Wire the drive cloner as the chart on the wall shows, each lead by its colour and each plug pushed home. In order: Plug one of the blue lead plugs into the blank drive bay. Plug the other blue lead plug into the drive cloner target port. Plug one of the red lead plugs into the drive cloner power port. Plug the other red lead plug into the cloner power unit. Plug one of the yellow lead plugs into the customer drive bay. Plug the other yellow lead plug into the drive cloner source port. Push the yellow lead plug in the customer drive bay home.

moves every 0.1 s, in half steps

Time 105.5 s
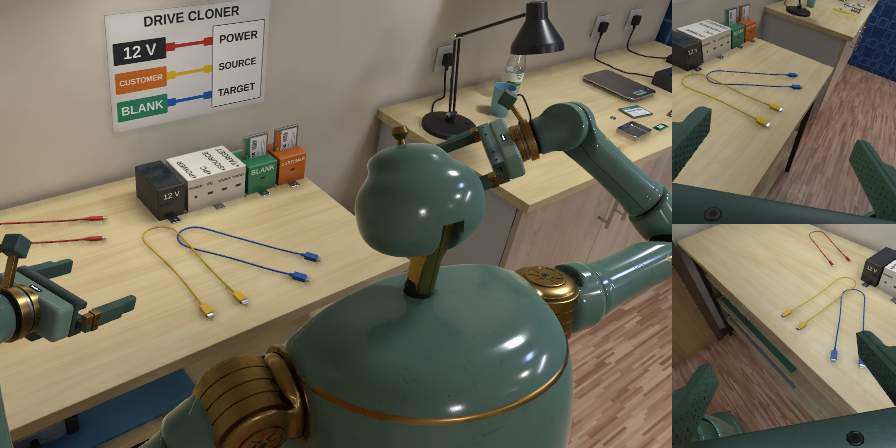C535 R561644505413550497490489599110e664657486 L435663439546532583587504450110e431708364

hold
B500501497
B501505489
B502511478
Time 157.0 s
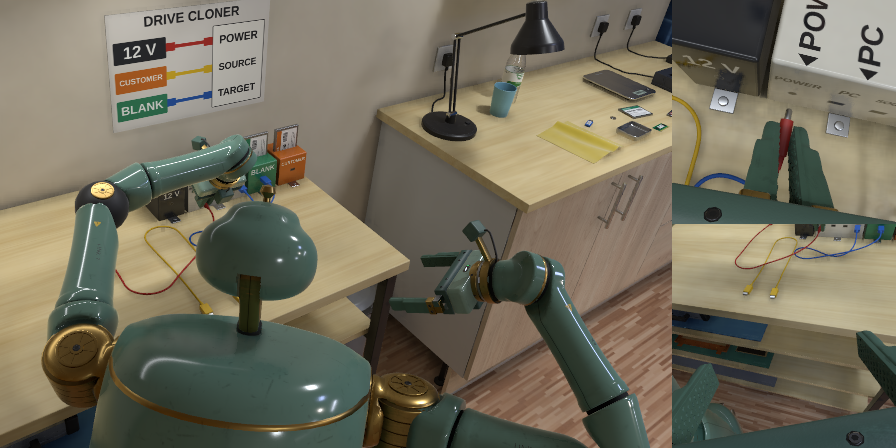C535 R550679474428550547549489586110e618686390 L449721581467584543579500561009e415679508

hold
L498500499
L498506499500498500500
L497508501
L496506505
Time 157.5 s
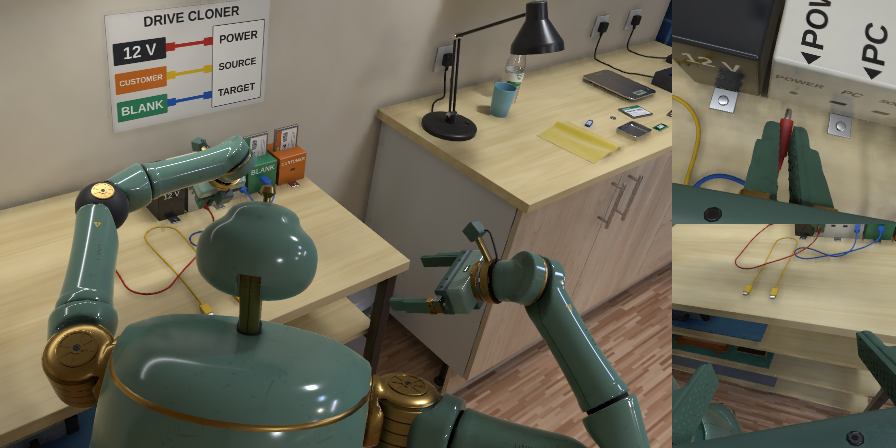C535 R550679474428550547549489586110e618686390 L449722581466584543579500562009e415680508

L493502506
L493500506
L493498508
L493498508
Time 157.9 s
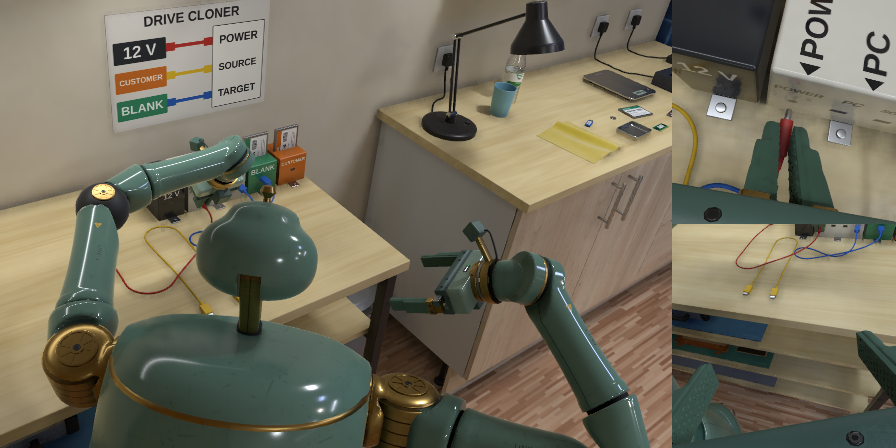C535 R550679474428550547549489586110e618686390 L448723583466584543578500562009e415681508

L493498508
L493498508
L494498509
L493498508
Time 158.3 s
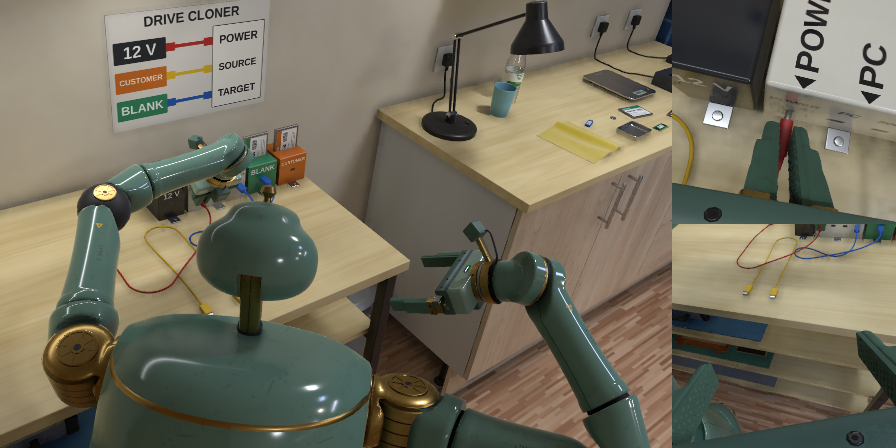C535 R550679474428550547549489586110e618686390 L447723585466584543579500562009e416681508

L490498509
L488498513
L486498514
L485498516
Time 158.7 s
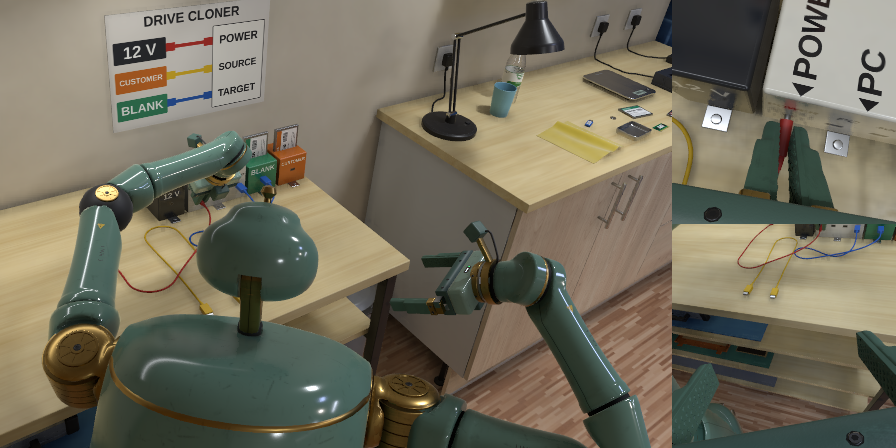C535 R550679473428550548549489586110e618686390 L446723585467585542579500562009e417681509

hold
L493500506
L496500500
L499500497
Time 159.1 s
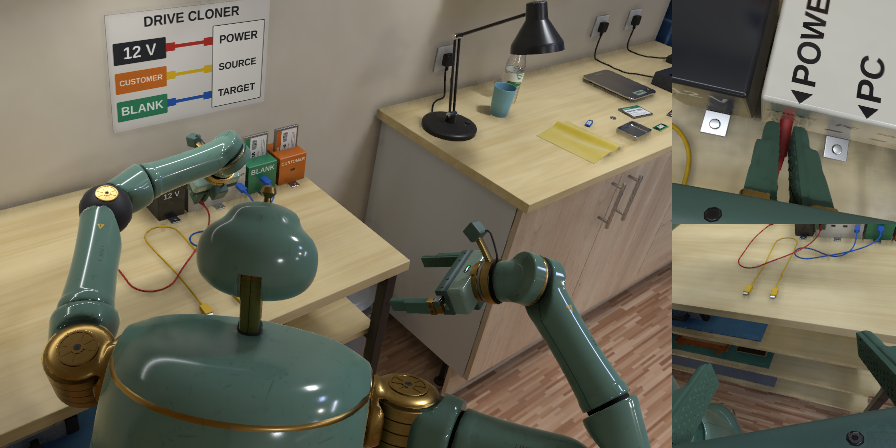C535 R550679474428550547549489586110e618686390 L446723586467584543579500562009e416681509

L500500496
hold
hold
L499498497500500500500
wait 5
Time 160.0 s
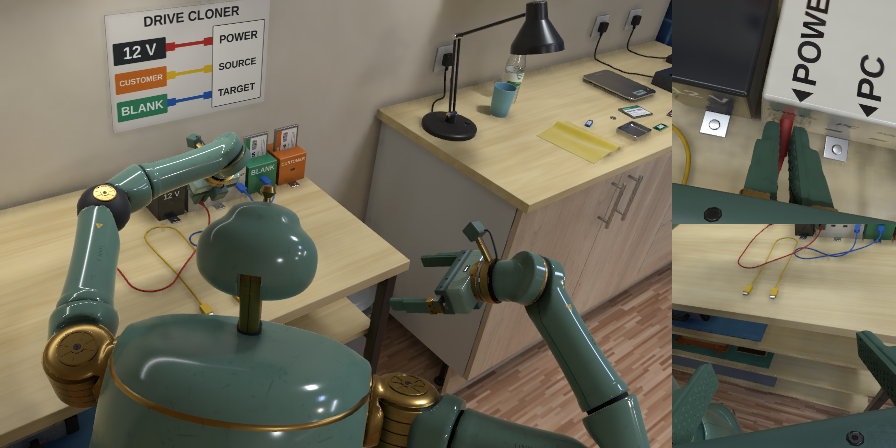C535 R550679474428550547549489586110e618686390 L446723586467584544579499562009e416681508

L501498498
hold
L501498498500500500527
hold
hold
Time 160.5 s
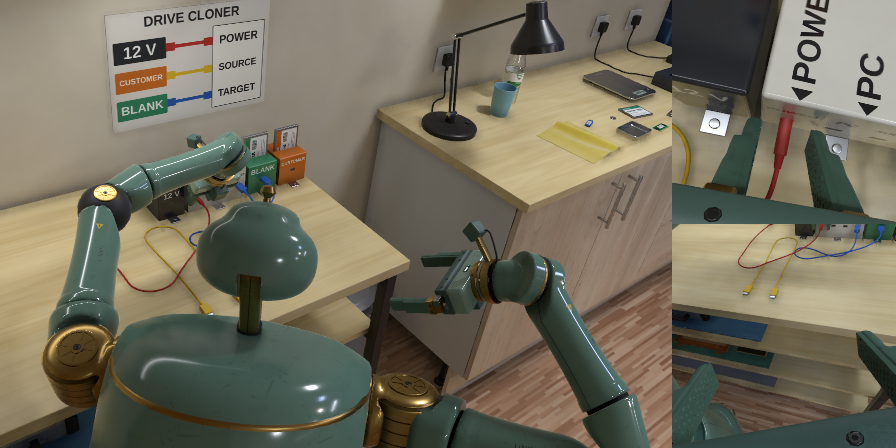C535 R550679474428550547549489586110e618686390 L446723586466584543579500562036e416681508

L498498499
L499496497
L504482491
L508468480
L498462462498504499500
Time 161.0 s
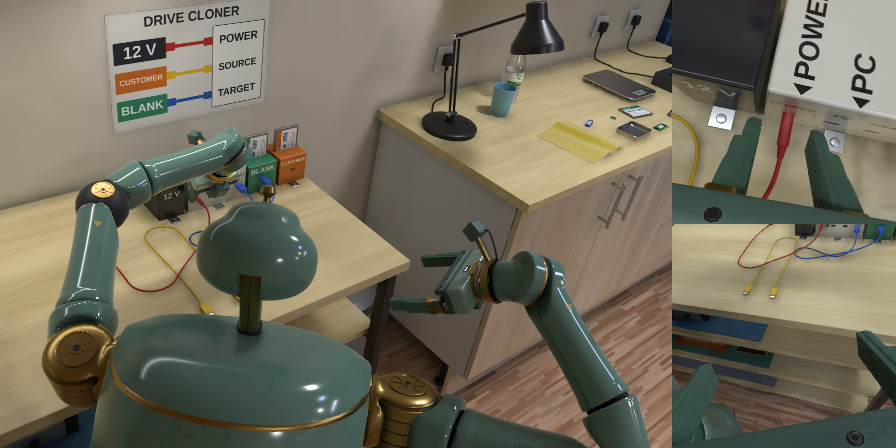C535 R550679474428550547549489586110e618686390 L447719584467584544579499561036e415679508

L481470445498508499500
L457482429498512499500
L441494416498514499500
L433500410498514499500
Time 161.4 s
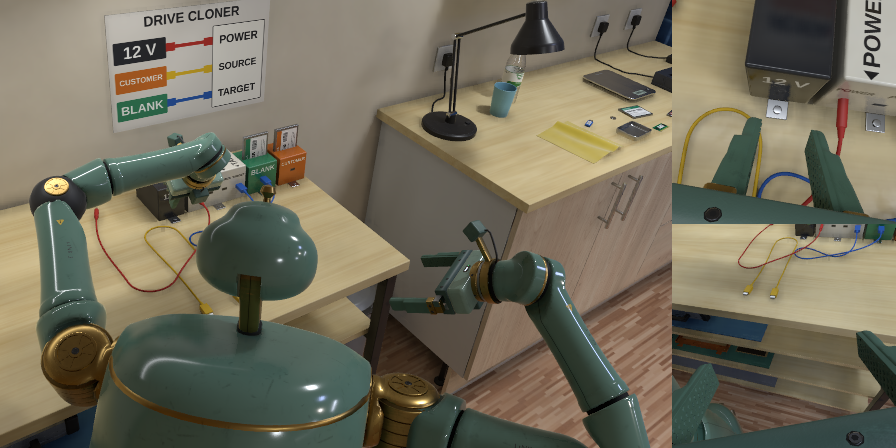C535 R550679474428550547549489587110e618686390 L438715569471584546584499554036e398675502

L430500412498514499500
L419500429496516499500
L406502449496518500500
L400504486496520500500
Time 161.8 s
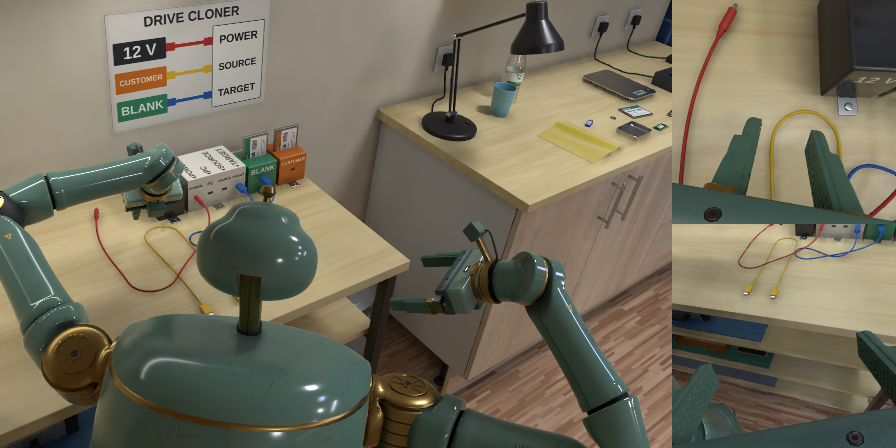C535 R550679474428550547549489586110e618686390 L423715557476584549589499545036e377677489

L399504520496518499500
L402502547498516499500
L406502557500516500500
L413502560500514500500
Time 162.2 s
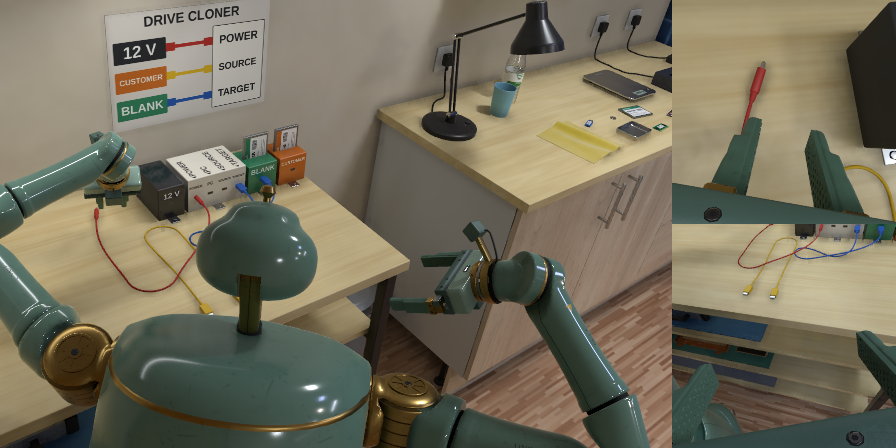C535 R550679474428550547549489586110e618686390 L403716564483585550594500533036e368683481

L419500558500512500500
L436500546499510502500
L458500530502508501500
L479498515502504501500
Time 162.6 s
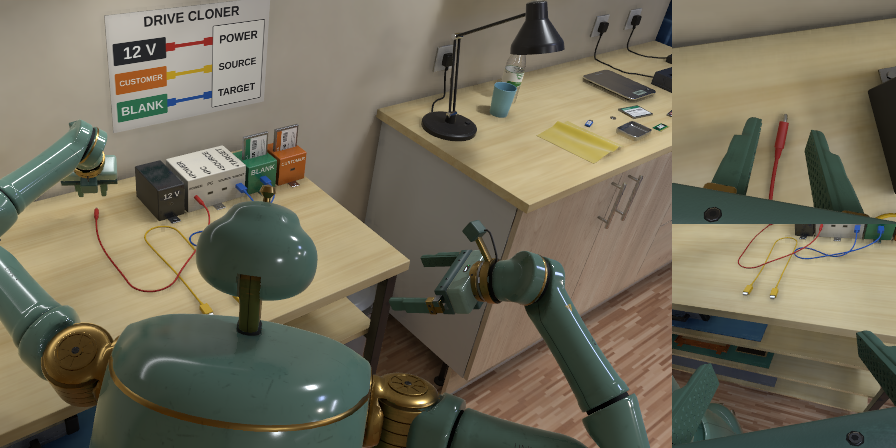C535 R550679474428550548549489586110e618686390 L389716574487585551597500526036e368685482

hold
hold
hold
hold
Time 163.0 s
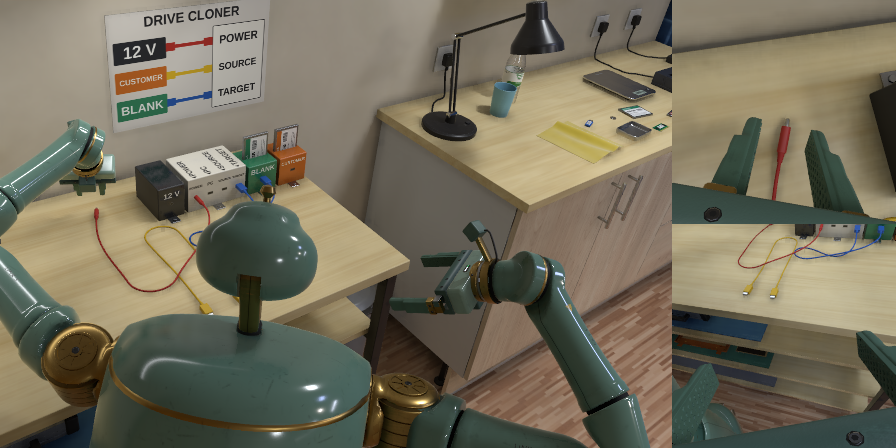C535 R550679474428550547549489586110e618686390 L388716575487585551597500525036e368685482

L504520500
L506542500
L508558501
L508558501
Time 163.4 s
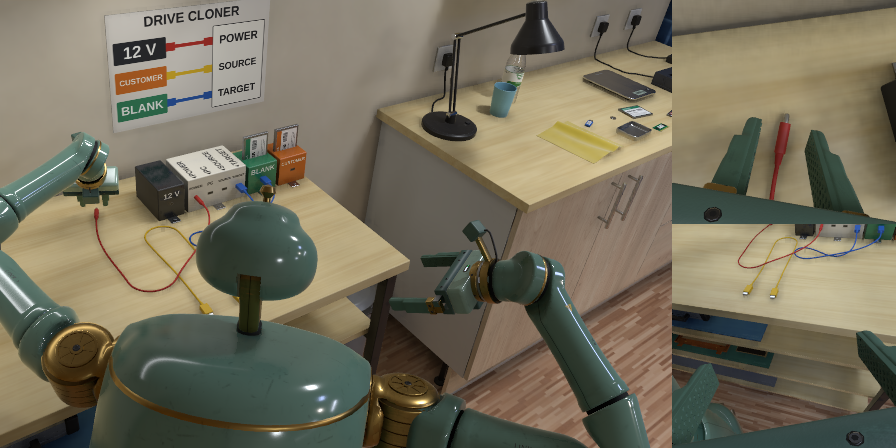C535 R550679474428550547549489586110e618686390 L389724575487585551597500525036e367688482

L504546500
L503528499
L501512498
hold
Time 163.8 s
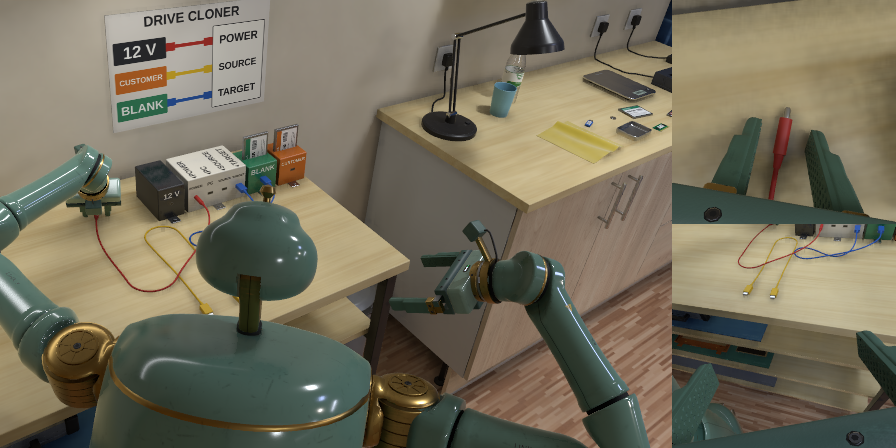C535 R550679474428550547549489586110e618686390 L390731575487585551597500525036e367691482

hold
hold
L500498500500500500464
hold
hold
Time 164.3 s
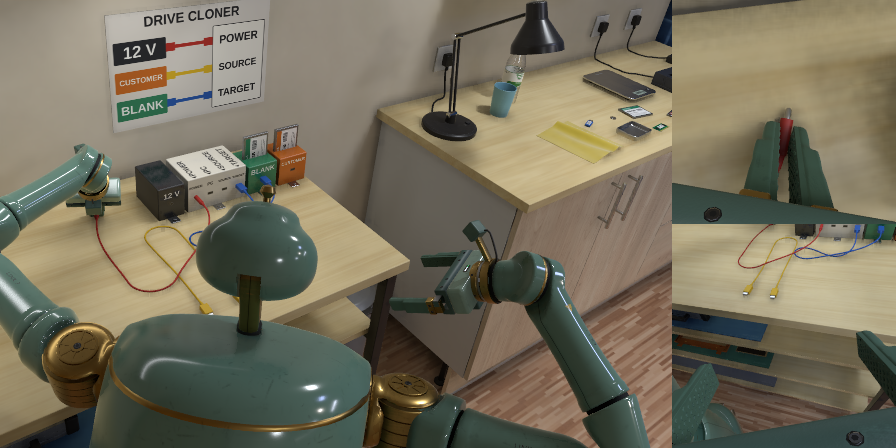C535 R550679474428550547549489586110e618686390 L390731575487585551597500525009e367691482

hold
L503488499
L510470497500498500500
L521448496500496500500
L533430492500494500500
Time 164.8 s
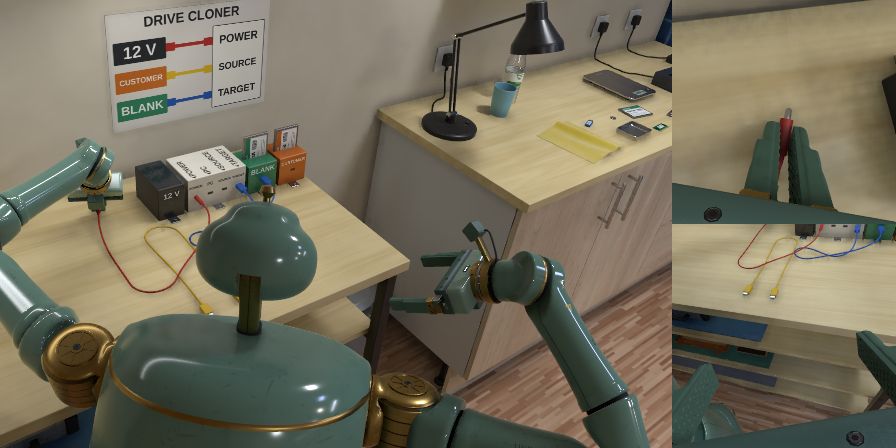C535 R550679474428550547549489586110e618686390 L392725575486585551596500527009e368689483

L550432483500490500500e521458513
L568448469500484500500e523460513
L583470456500478500500e526466517
L592486449500476500500
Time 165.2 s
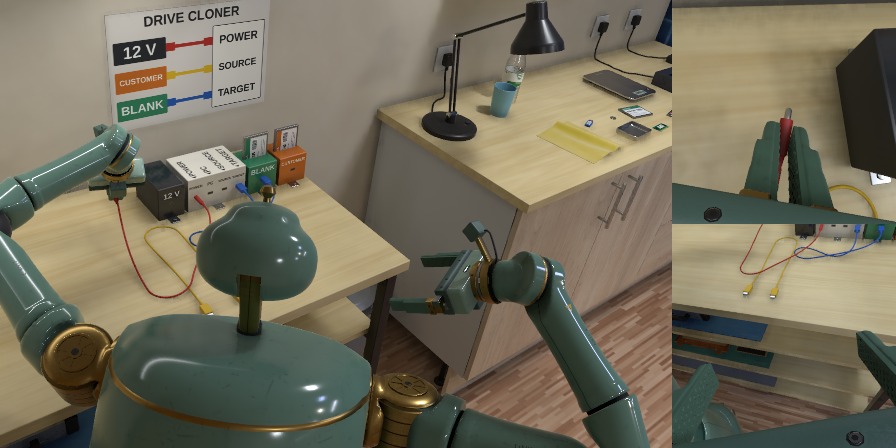C535 R550679474428550547549489586110e618686390 L405714569481585550593500537009e372681486

L598494453500476500500
L605498464500476500500
L603500492497476501500
L596500524499476502500
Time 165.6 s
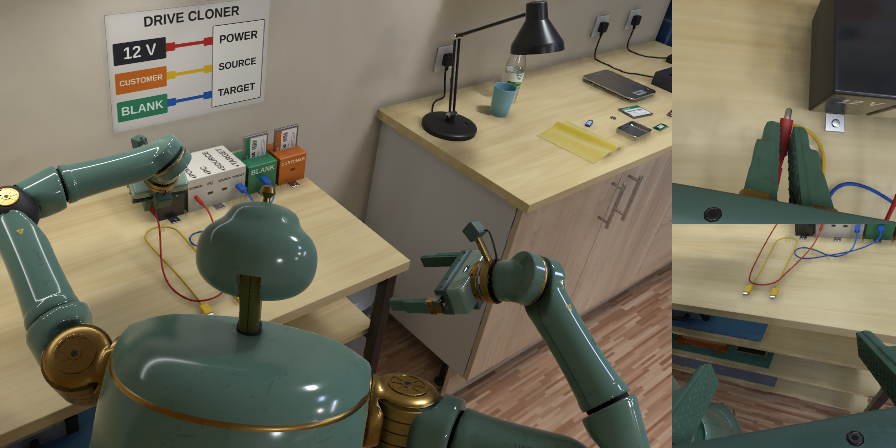C535 R550679474428550547549489586110e618686390 L426714562472585545585500552009e384675494

L578508542500480500500
L552522542501488498500
L523530533501494498500
L504534521
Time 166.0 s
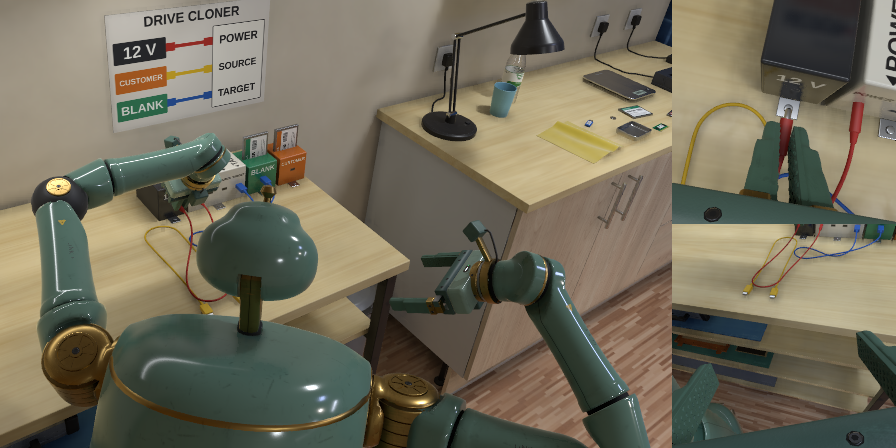C535 R550679474428550547549489586110e618686390 L438717570468585541579501561009e399676502

L496526511
L494512504
hold
hold
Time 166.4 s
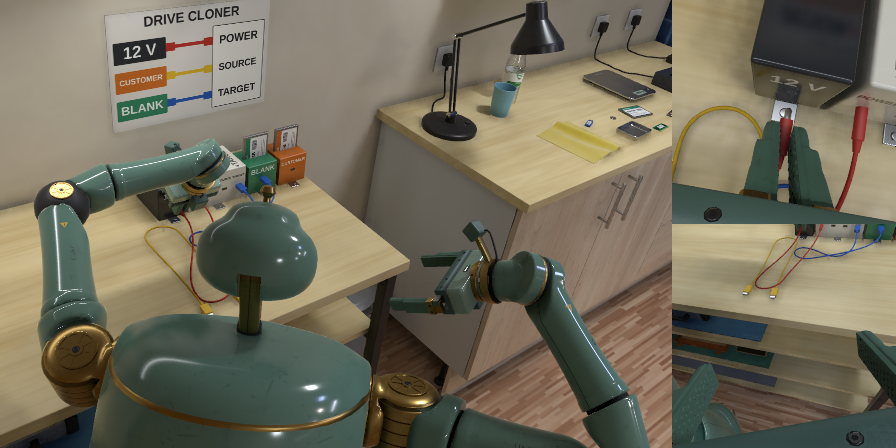C535 R550679474428550547549489586110e618686390 L437721572468585542579500561009e399678503

hold
L498500499
L497502503502500501500
L494504504
L493502506
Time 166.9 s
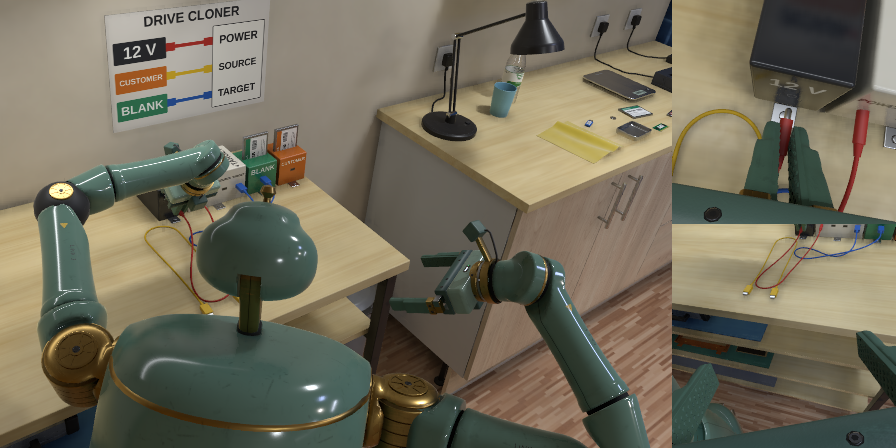C535 R550679474428550547549489586110e618686390 L437722573467585542579500561009e399679503

L493500508
L493498508
L493498508
L493498508
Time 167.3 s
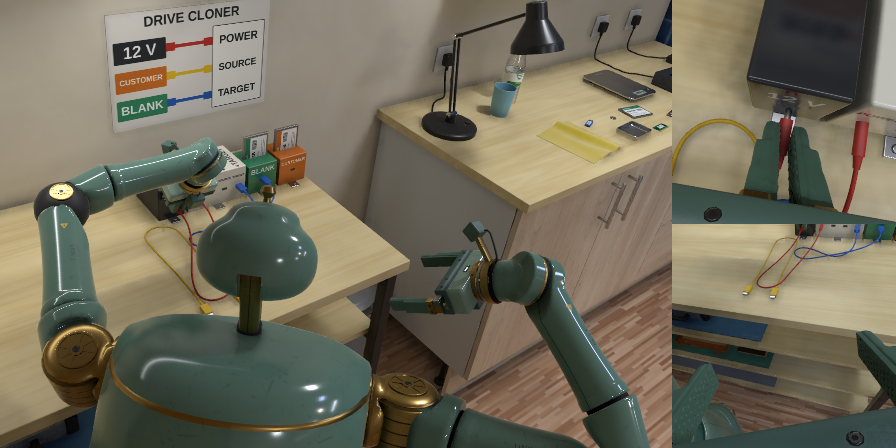C535 R550679474428550547549489586110e618686390 L435722574467585542579500561009e399679503

L493498506
L493500508
L492500510
L491500512
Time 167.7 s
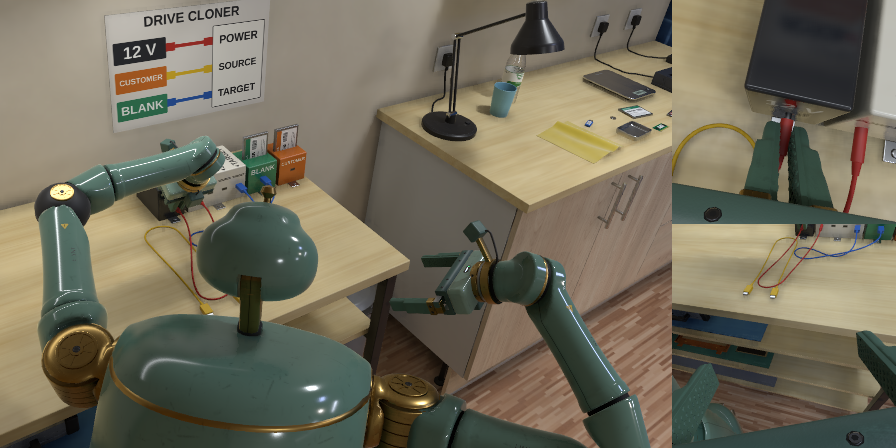C535 R550679474428550548549489586110e618686390 L435722576468585541579500561009e399679503

L488500513
L487500516
hold
L493500508
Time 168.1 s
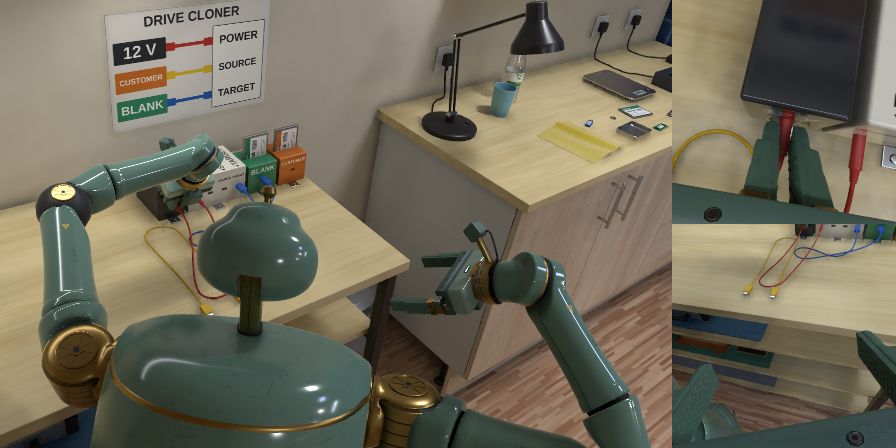C535 R550679474428550548549489586110e618686390 L434722577468585541579500561009e400680504

L498500499
L499500497
L501500496
hold
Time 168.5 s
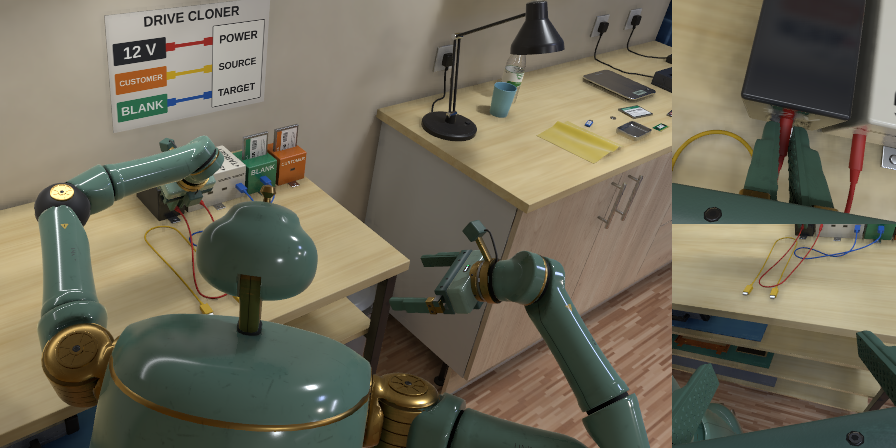C535 R550679474428550547549489586110e618686390 L434722577467584543579500561009e399680504

hold
L500500496498500499527
hold
hold
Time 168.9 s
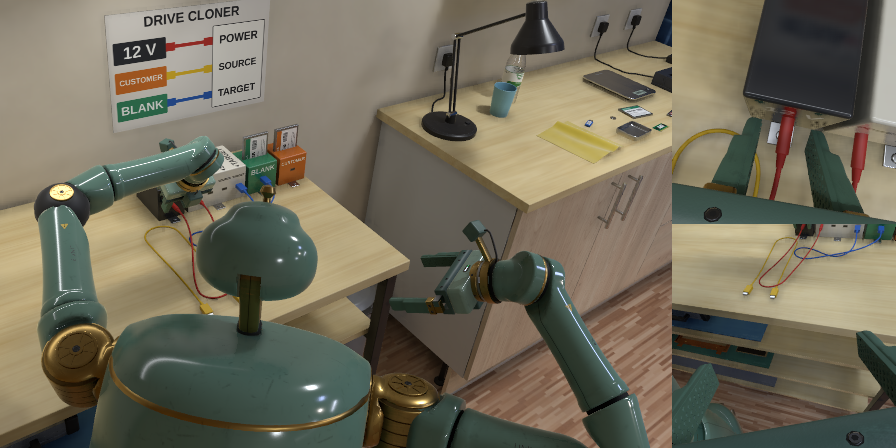C535 R550679474428550547549489586110e618686390 L434722576468585542579500561036e399680503

L501498498
L503492497
L506480491
L511466483
L519456475
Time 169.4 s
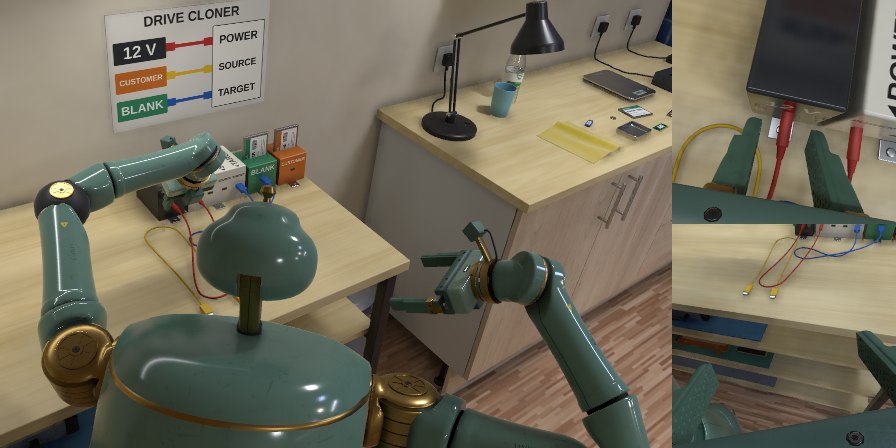C535 R550679474428550547549489586110e618686390 L435720575468585542579500561036e399677503

L526452467
L532452459500498500500
L532460457
L526470467
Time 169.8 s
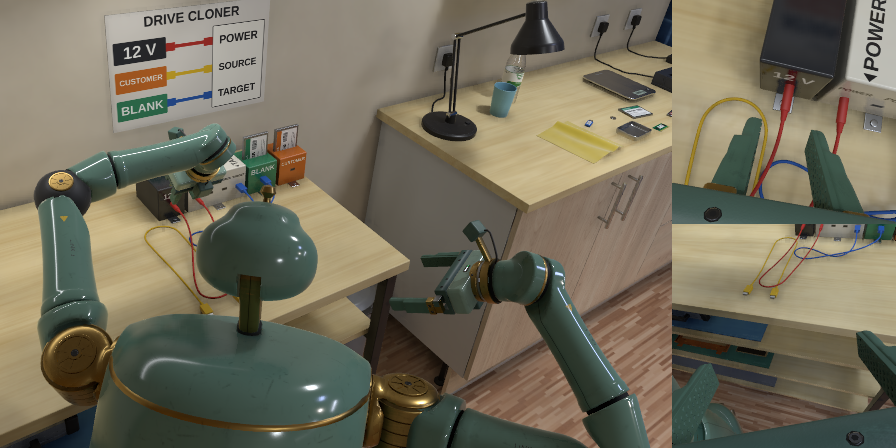C535 R550679474428550547549489586110e618686390 L440710568467585542579500562036e401671501

L515482480
L506492490
hold
hold
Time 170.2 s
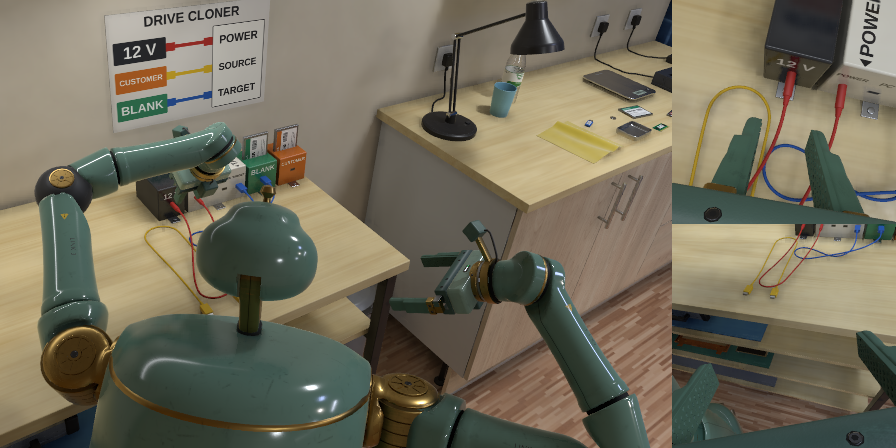C535 R550679474428550547549489586110e618686390 L443707564467585542579500562036e402669500

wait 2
B503498497
B506494493
B510491489
B513488485
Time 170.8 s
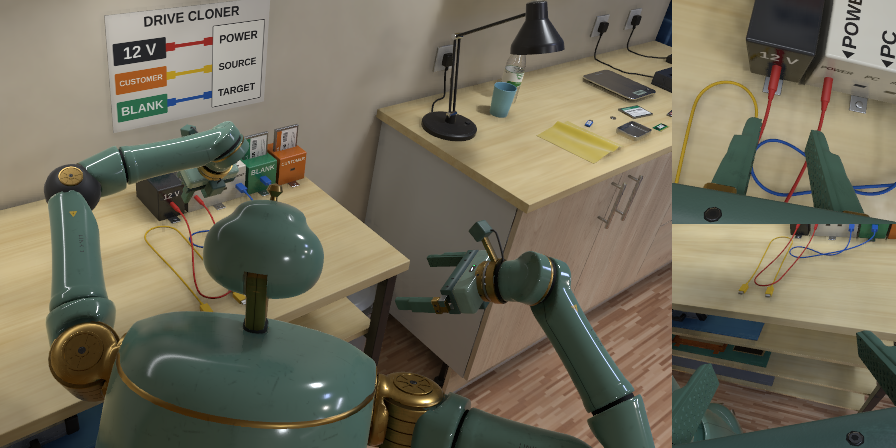C535 R554679475429550549551489586110e620686390 L449707567468585542580500560036e406669504

B516486481
B519483479
B521481477
B522480475
